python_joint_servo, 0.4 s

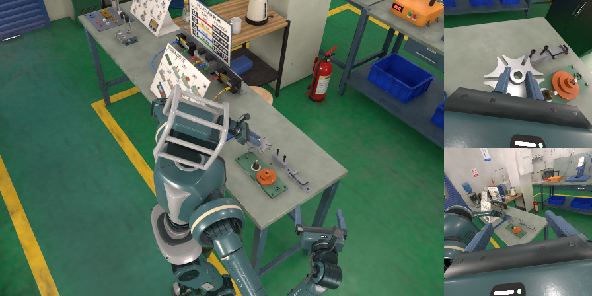R joints 16 61 48 110 -46 89 -21, 316 -352 495, 44 89 -13, 89 -45 -1, 110. L joints -10 69 -10 122 -139 32 25, 464 306 97, 76 -29 -58, -36 -93 0, 31. Torso joints 449. Base. Camera -195 -826 1467, 26 62 -74, 93 -37 1
right.servo_j([0.288, 1.073, 0.832, 1.920, -0.805, 1.545, -0.359])
right.gripper.move(0.110)
left.servo_j([-0.181, 1.209, -0.182, 2.137, -2.425, 0.556, 0.431])
left.gripper.move(0.031)
torso.move(0.449)
base.move(0.000, 0.000, 0.000)

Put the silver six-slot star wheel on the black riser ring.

right.servo_j([0.288, 1.075, 0.833, 1.920, -0.804, 1.545, -0.358])
left.servo_j([-0.170, 1.154, -0.252, 2.330, -2.511, 0.647, 0.426])
left.gripper.move(0.000)
